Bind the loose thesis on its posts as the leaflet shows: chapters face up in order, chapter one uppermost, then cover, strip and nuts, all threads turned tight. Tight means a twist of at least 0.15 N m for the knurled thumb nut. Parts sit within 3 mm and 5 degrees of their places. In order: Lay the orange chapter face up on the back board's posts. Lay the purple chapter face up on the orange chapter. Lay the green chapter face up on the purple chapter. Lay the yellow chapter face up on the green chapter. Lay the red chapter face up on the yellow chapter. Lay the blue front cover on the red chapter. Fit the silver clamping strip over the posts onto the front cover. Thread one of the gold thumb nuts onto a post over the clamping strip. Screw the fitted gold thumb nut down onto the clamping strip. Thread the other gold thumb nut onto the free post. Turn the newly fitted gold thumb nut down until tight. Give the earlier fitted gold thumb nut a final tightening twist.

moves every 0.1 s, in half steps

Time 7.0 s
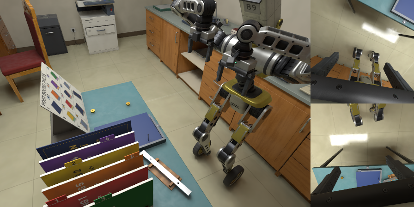C540 R554601460500600500558500418110e534559528 L576606401500600500442500582110e640564369

hold
R500496500 L500496500
R500482500e500482500 L500482500e500482500
R500466500e500464500 L500466500e500464500
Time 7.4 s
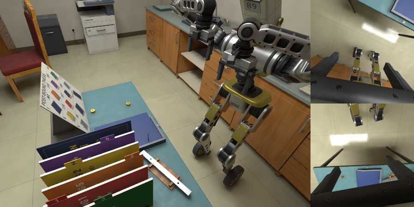C540 R554598460500600500558500418110e534558528 L576603401500600500442500582110e640563369

R500454500e500454500 L500452500e500454500
R500446500e501454498 L500446500e499454502
R500448500e501456498 L500450500e499456502
R500458500e500458500 L500458500e500458500
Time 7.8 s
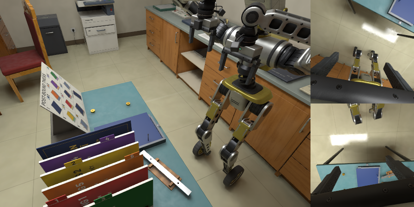C540 R554588460500600500558500418110e534548528 L576593401500600500442500582110e639553370

R500460500e500458500 L500458500e500458500
R500460500e500458500 L500460500e500458500
R500466500e499460502 L500468500e501460498
R500482500e497472500 L500482500e501474498
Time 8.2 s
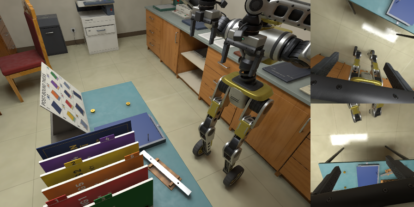C540 R554580460500600500558500418110e534539528 L576585401500600500442500582110e639544370

R500496500 L500496500
hold
hold
hold
hold
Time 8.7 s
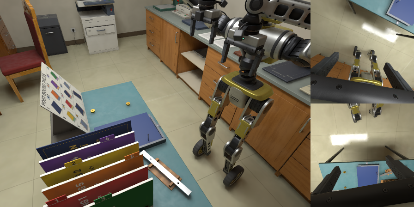C540 R554580460500600500558500418110e534538528 L576585401500600500442500582110e639543369

B503500502
B511500507
B522500513
B533501518
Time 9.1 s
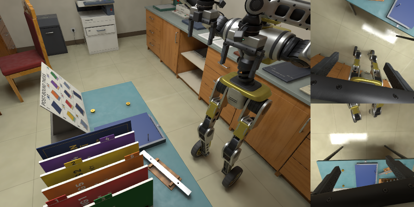C540 R550580454500600500560500420110e530538524 L573585396500600500440500580110e638543367

B542501524
L500500497 B549501529
B556501533
B561502535
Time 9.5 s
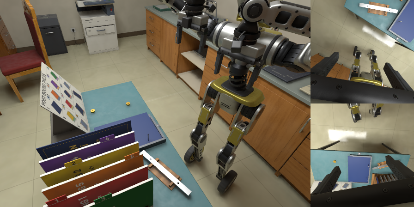C540 R535580433500600500567500426110e510538502 L564585377500600500433500574110e631543355

B565503538
L500502497 B568503540
B568502540
B567502539
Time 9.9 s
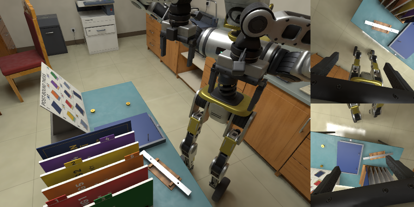C540 R518580403500600500575500434110e486538469 L554585351500600500425500566110e624543337

R500500500 B564502537
B560502535
B554502532
B547502528
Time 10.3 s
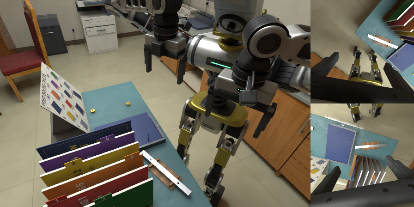C540 R507580375500600500582500442110e468538436 L548585327500600500418500558110e619543320

B539501523
B530500518
L499498503 B520500512
B510500505
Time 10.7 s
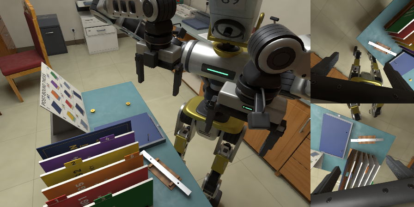C540 R503580362500600500584500446110e460538419 L546585316500600500416500554110e617543311

hold
hold
hold
R500500500
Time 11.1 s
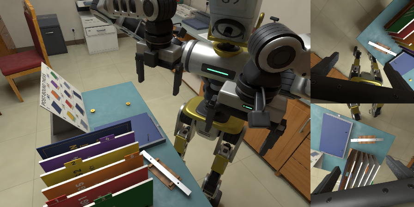C540 R503580362500600500584500446110e459538418 L546585317500600500416500554110e617543311

hold
hold
hold
E489503
E463509
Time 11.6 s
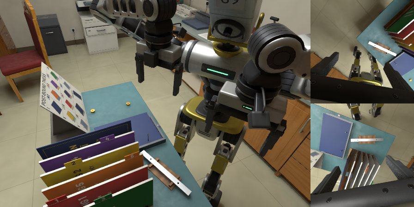C540 R503580362500600500584500446110e459538418 L546585316500600500416500554110e617543311

E430516
E398524
E378529
E373530
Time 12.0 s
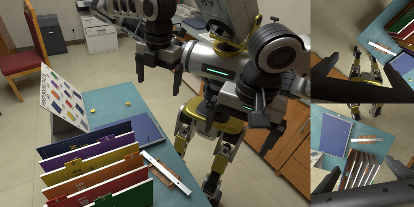C540 R503580362500600500584500446110e459538418 L546585316500600500416500554110e617543311

E384527
E411521
E447512
hold
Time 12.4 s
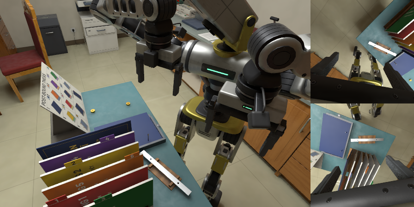C540 R503580362500600500584500446110e459538418 L546585316500600500416500554110e617543311

hold
hold
hold
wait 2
R473512480485506505460
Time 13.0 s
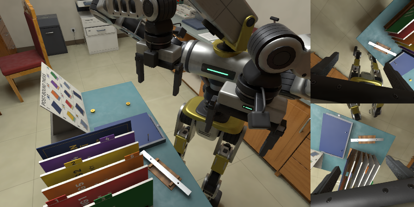C540 R503580362500600500584500446110e459538418 L546585316500600500416500554110e617543311

R443524458469516512460
R422532444460528516460
R411534433453538519460e482520531
R411536427449548520468e487514522
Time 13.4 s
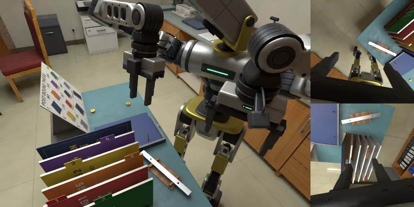C540 R488586351486596474573492432033e455543424 L546585316500600500416500554110e617543311

R415534426445558520500
R422534429444566515500
R430532433443572509500
R441530439445574499500
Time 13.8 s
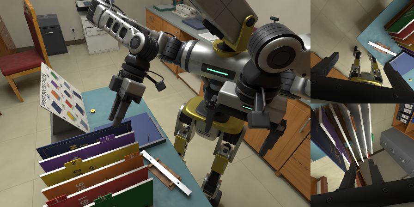C540 R471594336458577453537467413030e454545421 L546585316500600500416500554110e617543311

R450528445444574493500
R457530451442578486500
R464530456441582478500e514522431
R470530465443584470500e515524436
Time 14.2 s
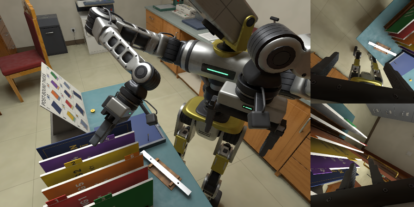C540 R461600325437563454483432429030e455549408 L546585316500600500416500554110e617543311

R475528473445586467500
R481528482451588462500
R488528489455590458500
R493526495460590455500
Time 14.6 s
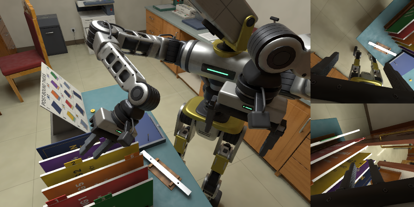C540 R457605321431567471437426477030e458556396 L546585316500600500416500554110e617543311

R496526499462590454500
R497524504469590451500
R501520506475588450500
R503516507480582449500
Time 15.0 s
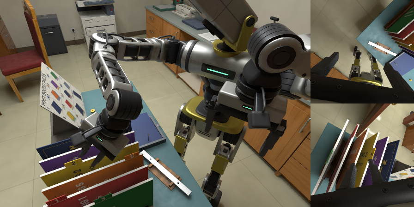C540 R456611321451587497424459551030e459563391 L546585316500600500416500554110e617543311

R503514507484574448500
R501510506488562449500
R501506504491550451500
R504504503494536460500
